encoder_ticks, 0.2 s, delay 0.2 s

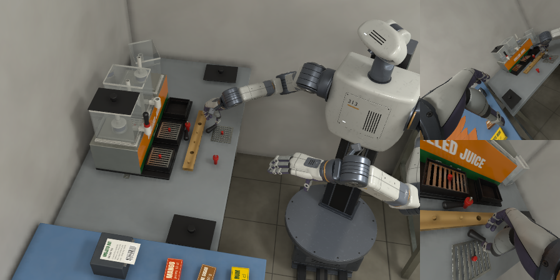R joints -42 25 53 125 11 -100 76, 141 -614 63, -2 1 -100, -28 -96 0, 34, tips 15 22 125, 24 71 126, 6 71 125, -10 40 66, -22 39 60. L joints 84 7 -42 69 97 -82 -30, 573 -88 458, 0 -36 -93, 0 93 -36, 96, tips 15 12 123, 21 -106 124, 4 -106 125, -13 -107 122, -28 -104 102. Torso joints 621. Base. Camera 1433 153 1527, -59 -35 -73, -52 85 1
1565,2330,2652,3470,2173,914,2912,34,15,22,125,24,71,126,6,71,125,-10,40,66,-22,39,60,3008,2132,1570,2831,3148,1119,1701,96,15,12,123,21,-106,124,4,-106,125,-13,-107,122,-28,-104,102,621,0,0,2048

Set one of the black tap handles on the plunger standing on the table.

1568,2318,2604,3435,2140,958,2935,33,15,22,125,24,71,126,6,71,125,-10,40,65,-21,39,60,3009,2132,1571,2830,3148,1118,1701,96,15,12,123,21,-106,124,4,-106,125,-13,-107,122,-28,-104,102,620,0,0,2048
